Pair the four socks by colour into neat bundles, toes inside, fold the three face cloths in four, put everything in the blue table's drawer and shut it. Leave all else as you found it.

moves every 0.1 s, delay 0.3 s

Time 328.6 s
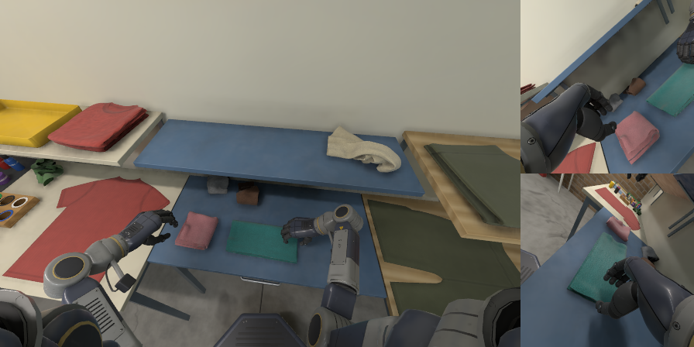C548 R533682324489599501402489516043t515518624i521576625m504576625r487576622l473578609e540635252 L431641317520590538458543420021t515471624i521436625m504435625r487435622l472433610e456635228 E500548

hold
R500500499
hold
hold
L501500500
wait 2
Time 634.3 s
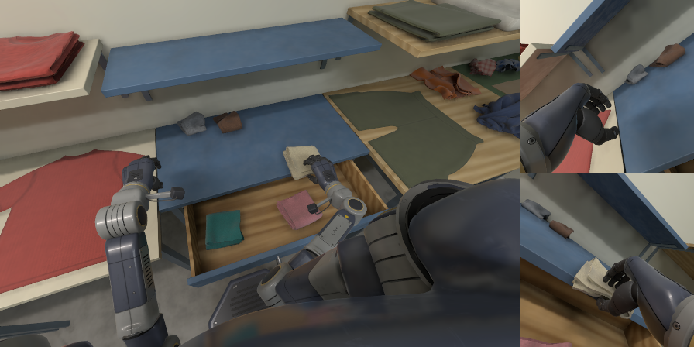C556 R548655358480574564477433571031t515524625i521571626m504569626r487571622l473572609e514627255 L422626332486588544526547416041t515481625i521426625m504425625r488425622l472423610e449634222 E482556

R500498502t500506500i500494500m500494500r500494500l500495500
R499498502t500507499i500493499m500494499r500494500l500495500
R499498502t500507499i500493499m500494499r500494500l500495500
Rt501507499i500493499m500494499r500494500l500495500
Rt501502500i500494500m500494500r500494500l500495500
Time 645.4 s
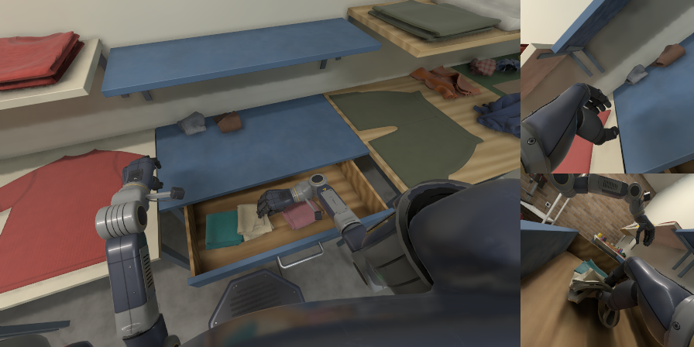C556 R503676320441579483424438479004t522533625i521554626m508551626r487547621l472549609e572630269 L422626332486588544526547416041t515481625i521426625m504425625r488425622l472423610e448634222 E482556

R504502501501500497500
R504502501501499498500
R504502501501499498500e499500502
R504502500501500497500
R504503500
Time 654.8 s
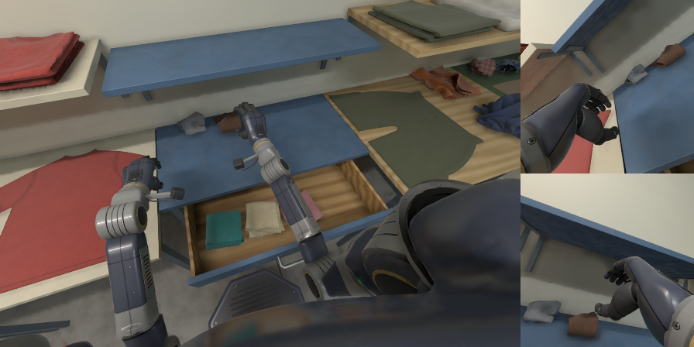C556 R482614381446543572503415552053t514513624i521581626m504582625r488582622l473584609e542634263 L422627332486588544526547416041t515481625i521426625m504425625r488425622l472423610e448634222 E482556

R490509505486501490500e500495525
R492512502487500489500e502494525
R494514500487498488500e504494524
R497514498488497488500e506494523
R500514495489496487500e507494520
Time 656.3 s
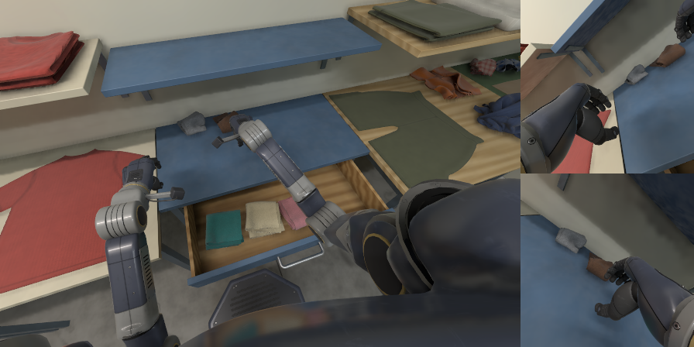C556 R479635382488595530467468589053t514513624i521581626m504582625r488582622l473584609e546626293 L422626332486588544526547416041t515481625i521426625m504425625r488425622l472423610e449634222 E482556

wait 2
R498499503
R495499509500501501500
R492500517
R489501525500501500500
R486502530
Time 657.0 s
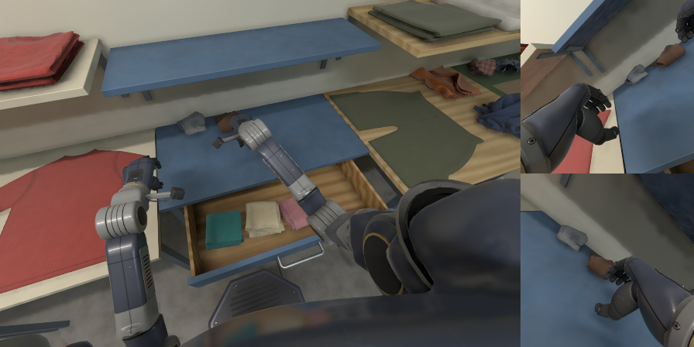C556 R479635382489595529466469589053t514513624i521581626m504582625r488582622l473584609e547626295 L422626332486588544526547416041t515481625i521426625m504425625r488425622l472423610e448634222 E482556

R485503532500501500500
R486505532
R488507530
R490515528
R492523525
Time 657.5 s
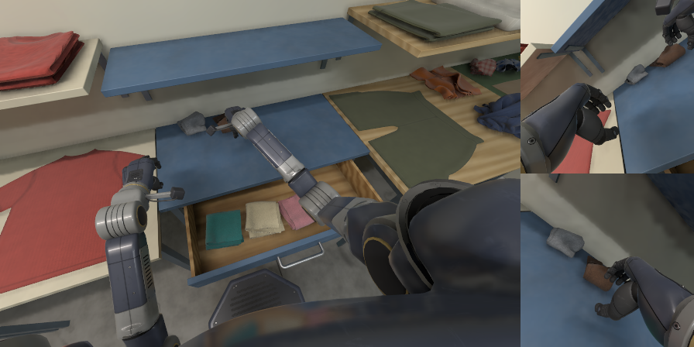C556 R473637397490595528468470590053t514513624i521581626m504582625r488582622l473584609e541618306 L422626332486588544526547416041t515481625i521426625m504425625r488425622l472423610e449634222 E482556

R494526517
R497525509
R500519503
R500512500
R501506499
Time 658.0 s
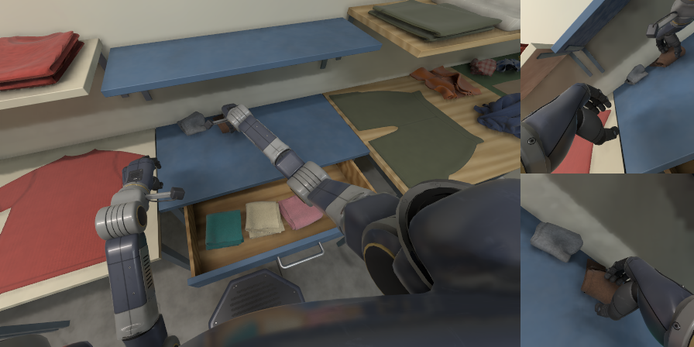C556 R467647411490595528468470590053t514513624i521581626m504582625r488582622l473584609e533609314 L422626332486588544526547416041t515481625i521426625m504425625r488425622l472423610e449634222 E482556

R501502499
hold
hold
hold
hold
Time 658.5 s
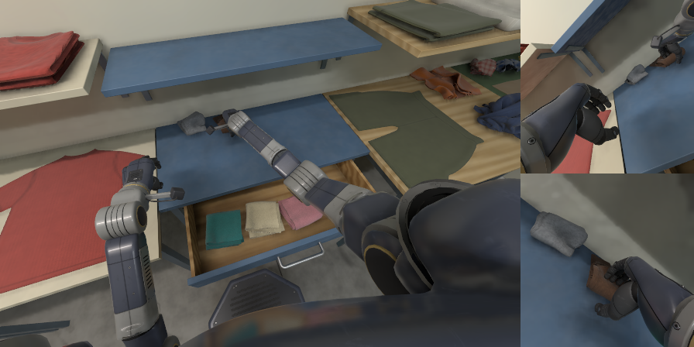C556 R467653412489595529468469590053t514513624i521581626m504582625r488582622l473584609e531609314 L422626332486588544526547416041t515481625i521426625m504425625r488425622l472423610e448634222 E482556

hold
R502500499m500499500
Ri501500499
hold
hold
hold
Rm499500500
Ri499500501
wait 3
R500500500i500499500
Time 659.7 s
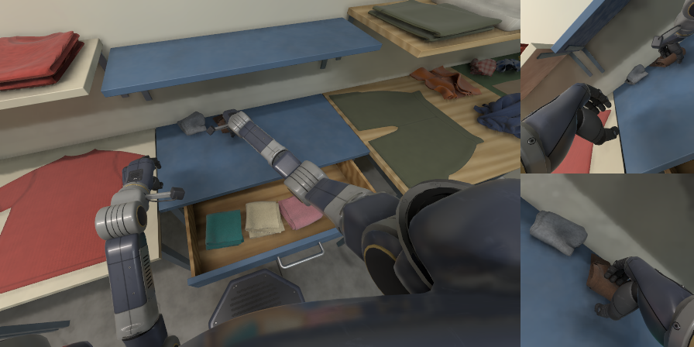C556 R467653412490595529468469590054t514513624i521582625m503581625r488582622l473584609e532609314 L422626332486588544526547416041t515481625i521426625m504425625r488425622l472423610e449634222 E482556

R500501500m501500500
R500502500
hold
Rt501500500
R501503500
hold
Rt501500500
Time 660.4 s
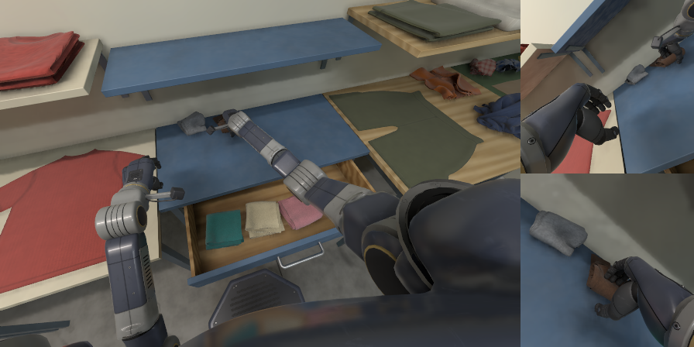C556 R467653413489595529468469590053t514513624i521581626m504581625r488582622l473584609e531608314 L422626332486588545526547416041t515481625i521426625m504425625r488425622l472423610e448634222 E482556

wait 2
Rt500505500i500495500m500495500r500495500l500496500
R500503500
R500502501i500495500m500495500r500495500l500496500
R500502502t500504500i500495500m500495500r500495500l500496500
R500501502t500504500i500495500m500495500r500495500l500496500
R500501501t500504500i500494500m500495500r500495500l500496500
R500501501t500504500i500494500m500495500r500495500l500496500
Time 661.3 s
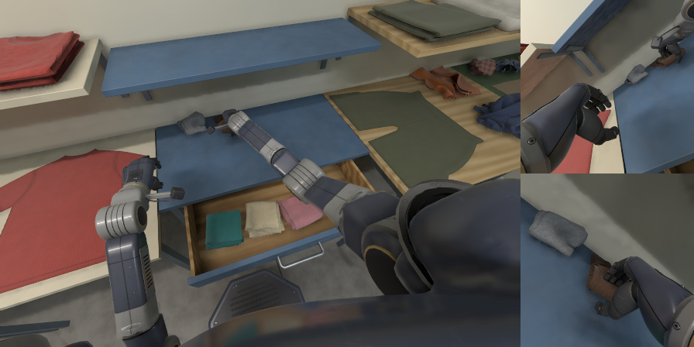C556 R467654414490595529468469590046t515516624i521577626m504577625r488577622l473580609e531608315 L422626332486588544526547416041t515481625i521426625m504425625r488425622l472423610e449634222 E482556

R500501501t500504500i500494500m500495500r500495500l500496500
R500501501t500504500i500494500m500495500r500495500l500496500
R500501501t500504500i500493500m500495500r500495500l500496500
R500501501t500504500i500493499m500495500r500495500l500495500
R500502501t500504500i500493499m500495500r500495500l500495500
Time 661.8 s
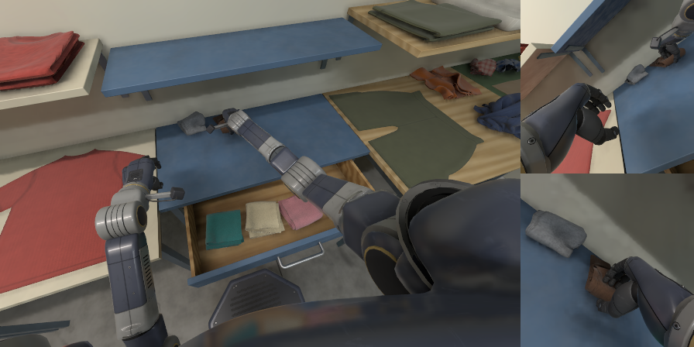C556 R466654415489595529468469590033t515522624i521569626m504570625r488570622l473574609e530606315 L422626332486588544526547416041t515481625i521426625m504425625r488425622l472423610e449634222 E482556

R500502501t500505500i500493499m500495500r500495500l500495500
R500502501t500505500i500494500m500495500r500495500l500495500
R500502501t500506500i500494500m500495500r500494500l500495500
R500503501t500506500i500493500m500495500r500494500l500494500
R500503501t500507499i500492499m500495500r500494500l500494500
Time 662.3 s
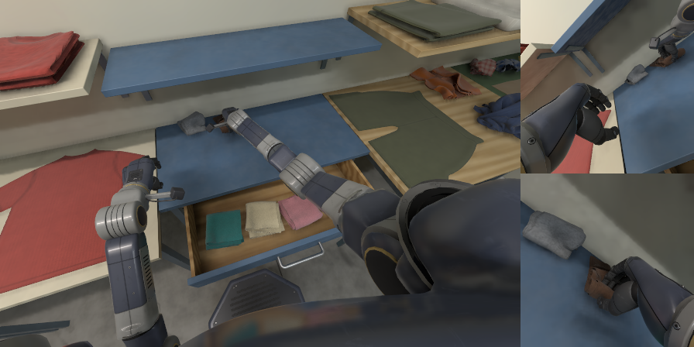C556 R466653416489595529468469590022t515526625i521562626m504564625r488563622l473567609e528604316 L422626332486588544526547416041t515481625i521426625m504425625r488425622l472423610e449634222 E482556

R501503501t500503499i500491499m500494500r500494499l500494500
R501503501i499495499m500494500r500493499l500494500
R500504501i499497499m500494499r500494499l500494500
Rm500493499r500494500l500494500
R501504499m500494499l500495500
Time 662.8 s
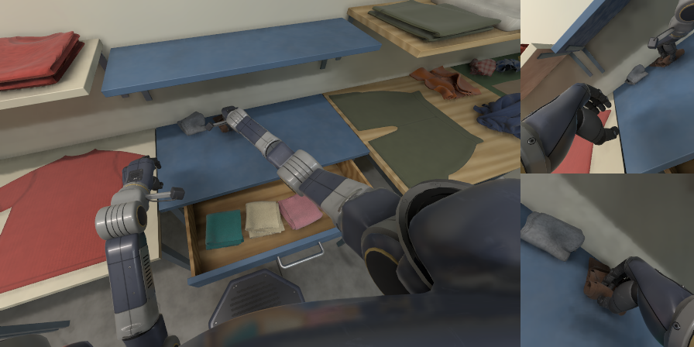C556 R465653418489595530468469589015t515527625i522556627m504558626r488555622l473558609e527602318 L422626332486588545526547416041t515481625i521426625m504425625r488425622l472423610e449634222 E482556

Rt500507499i500497499m500499499
R502504498t502522494i499489496m500496497
Rt504536487i499482492m500492495
Rt505544480i498477489m501488494
hold
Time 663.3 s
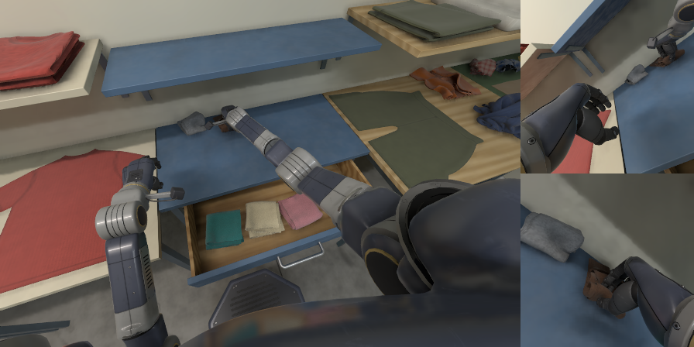C556 R465653419489595530468469589014t515525625i521554626m504553626r487549622l472550610e526601318 L422626332486588544526547416041t515481625i521426625m504425625r488425622l472423610e449634222 E482556

hold
Rt505540480i496477489m500487494
Rt505541480i497476489
hold
Ri497475488m501486494
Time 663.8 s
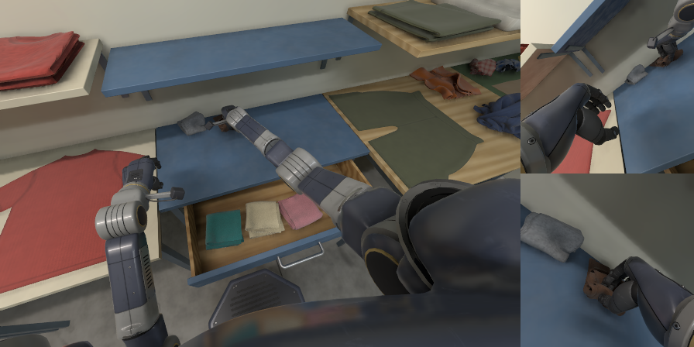C556 R465653419489595530468469589007t515531624i522553626m505553625r487549623l472549610e526601318 L422626332486588545526547416041t515481625i521426625m504425625r488425622l472423610e449634222 E482556

Rt506542480
Ri497475488
R502502498t506543479i497474487m504486493
R503500497
R503496496t506544479
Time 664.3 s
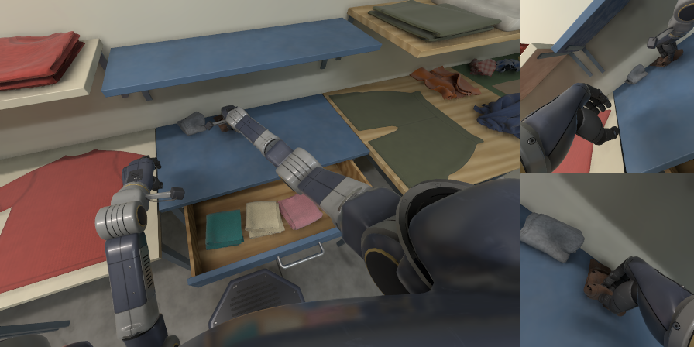C556 R465653419489595530468468589006t514531625i521552626m501552626r487549623l472549610e526601318 L422626332486588544526547416041t515481625i521426625m504425625r488425622l472423610e449634222 E482556

R503492495
R503488494
R502486494
R502486494m501485492
R502487495499500500500
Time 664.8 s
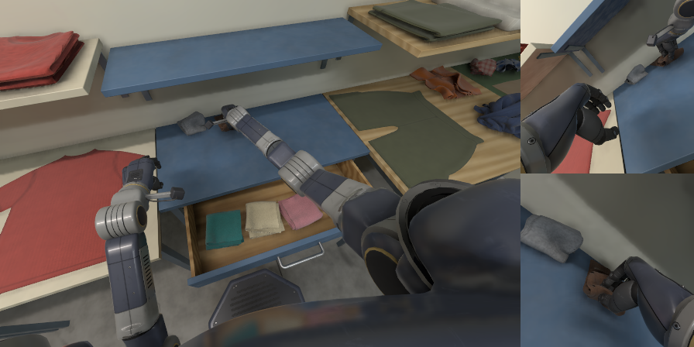C556 R466651418490595529468469590006t515531625i522551626m504552626r487549623l472549610e528603317 L422626332486588544526547416041t515481625i521426625m504425625r488425622l472423610e449634222 E482556

R502491496
R501494498
Rt506544478
R500498499
hold
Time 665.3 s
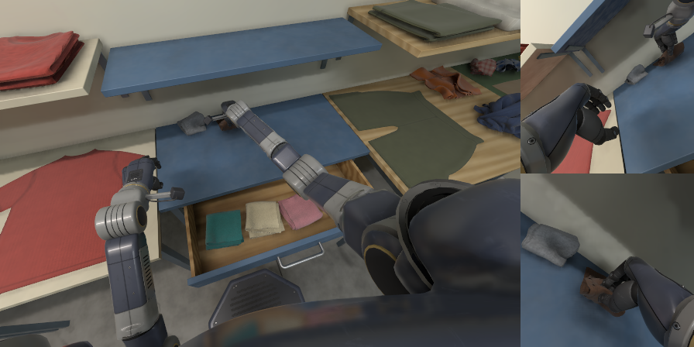C556 R467645415490595528468470590005t515531625i522551626m502552626r487549623l472549610e531606316 L422626332486588544526547416041t515481625i521426625m504425625r488425622l472423610e449634222 E482556

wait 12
R501500497
R502501494498500499500
R504503491496500499500
R504504488496500499500
R504505486495500498500
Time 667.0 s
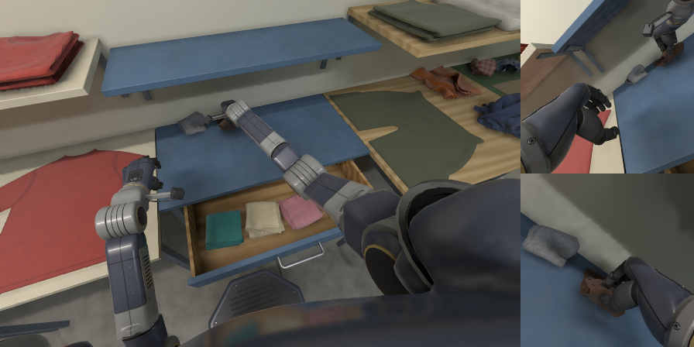C556 R467644414490595528468470590005t515531625i522551626m502552626r487549623l472549610e531606316 L422626332486588544526547416041t515481625i521426625m504425625r488425622l472423610e449634222 E482556

R504505485494500497500
R504505486494500498500
R504506487495500498500
R504504490496500498500m503485493
R503502493497500499500
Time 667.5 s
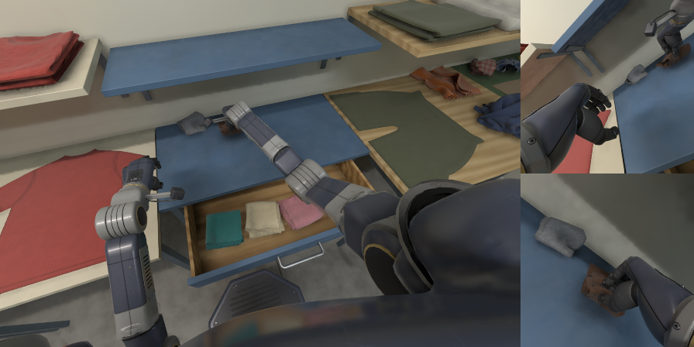C556 R469647408493598520468479592005t515531625i522551626m502552626r487548622l472549610e532608314 L422626332486588544526547416041t515481625i521426625m504425625r488425622l472423610e448634222 E482556

hold
R500500498t506545478
R500500499
hold
hold
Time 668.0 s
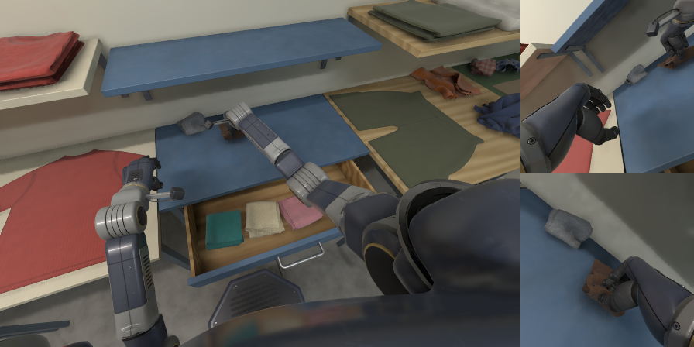C556 R470649403495599513467486593005t515531625i522551626m502551627r487548622l472549610e533610313 L422626332486588544526547416041t515481625i521426625m504425625r488425622l472423610e449634222 E482556

hold
R500498500t505540482i497481491m503490494r499503501l499503501
R500498500499500499500t502513496i499505501m501511500r498520503l495518503
R500498500t500480500i500536502m499538501r498537502l498539500
R500497500499500500500t500467499i500539499m501539499r500541499l502542496
R500497500499500500500t500460498i498534496m502530497l504526495
R500497500499500499500t500479498i499518496m502514497r502513497l502512496
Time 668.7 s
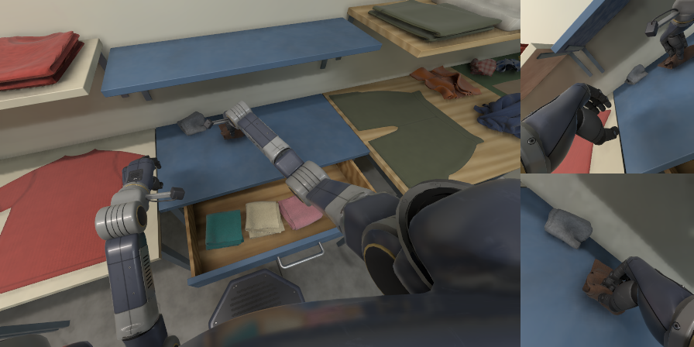C556 R470649404496599513467487593007t515531625i522553626m503554627r486553624l471554611e533609314 L422626332486588544526547416041t515481625i521426625m504425625r488425622l472423610e448634222 E482556

R500497500t500494499i499507499r501505498l501505498
R500497500499499500500t501502501
R500497500t500502501
R501496500499500500500t500501500
R501497500
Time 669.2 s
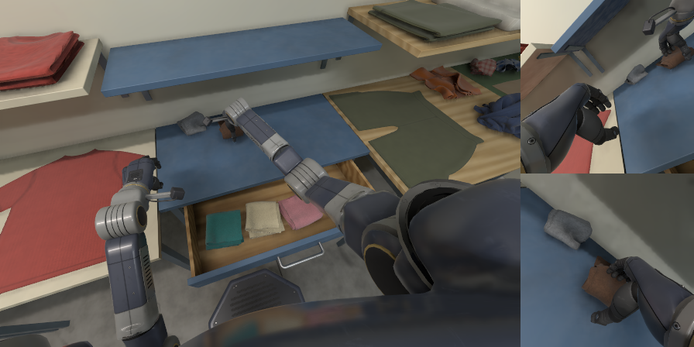C556 R470648404497599511467489594084t515497624i521596625m504595625r487595622l472596607e532607315 L422626332486588544526547416041t515481625i521426625m504425625r488425622l472423610e449634222 E482556

R500497500499500499500
R500496500
R500495500
R500496500
R500496500499500500500
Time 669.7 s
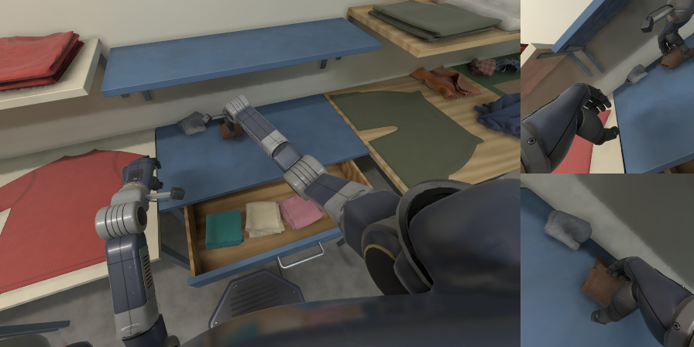C556 R470646405497600509466491594082t515498624i521596625m504595625r487595622l473596606e531606316 L422626332486588544526547416041t515481625i521426625m504425625r488425622l472423610e448634222 E482556

R501496500
R501496500
R500496500
R500495500499501500500
R500495499
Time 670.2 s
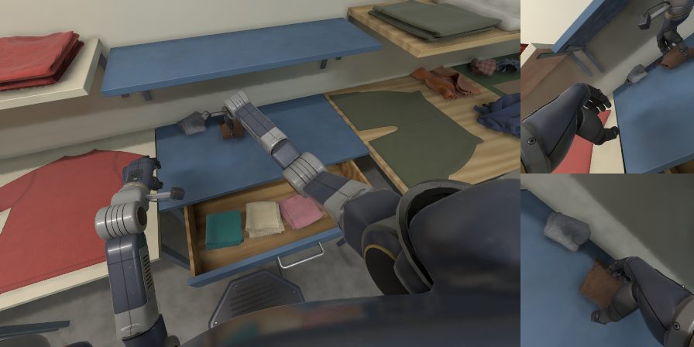C556 R469645405498600508466492594082t515498624i521596625m504595625r487595622l473596606e530604317 L422626332486588544526547416041t515481625i521426625m504425625r488425622l472423610e449634222 E482556

R500496499
hold
R501498499
R501499499
hold
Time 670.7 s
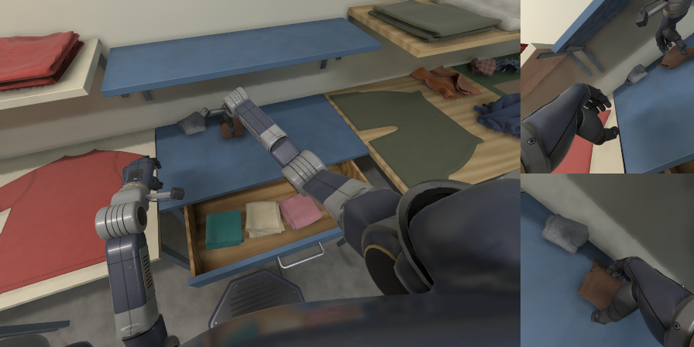C556 R469643405498600507467493594082t515498624i521596625m504595625r487595622l473596606e530603317 L422626332486588544526547416041t515481625i521426625m504425625r488425622l472423610e449634222 E482556

R500501500
R499506502500499500500
R499512504
R499515504
R499516502
R500517500
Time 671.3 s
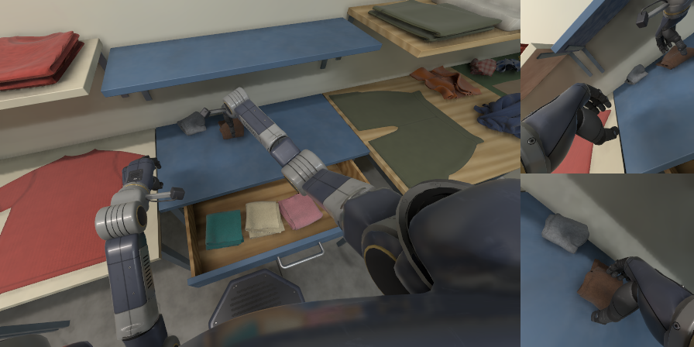C556 R469644406498600506466493594082t515498624i521596625m504595625r487595622l473596606e529603318 L422626332486588544526547416041t515481625i521426625m504425625r488425622l472423610e448634222 E482556

R501516499
R501510499
hold
Ri501499500r501500500
hold
